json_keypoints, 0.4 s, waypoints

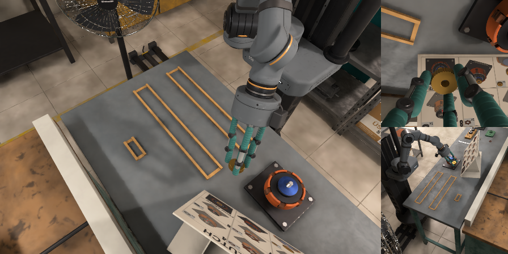R 512 257 142, 39 29 -87, -86 45 -24, 40. Base. Camera 787 378 752, -34 -39 -85, -78 62 3
{"arm": {"points": [465.6, 221.7, 246.9, 538.5, 243.0, 149.2, 486.4, 270.2, 135.0]}, "base": [0.0, 0.0, 0.000]}

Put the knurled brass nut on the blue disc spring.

{"arm": {"points": [430.6, 302.6, 251.9, 479.8, 326.6, 142.0, 430.5, 338.6, 134.5]}}
